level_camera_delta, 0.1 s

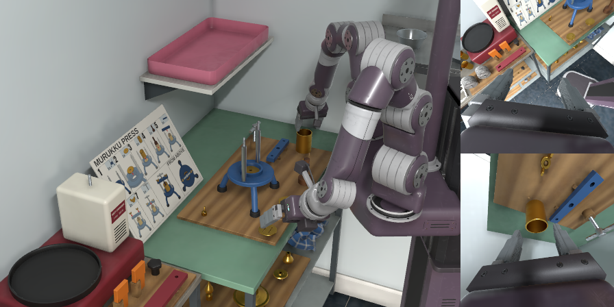R 275 1137 2144, -10 89 43, -97 0 -23, 63. L 123 919 1260, -41 73 54, 91 27 32, 94. Base. Camera 1269, 0 50 86, 100 0 0

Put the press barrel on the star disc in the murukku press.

R501506507502501500500 L500500500 B500500500
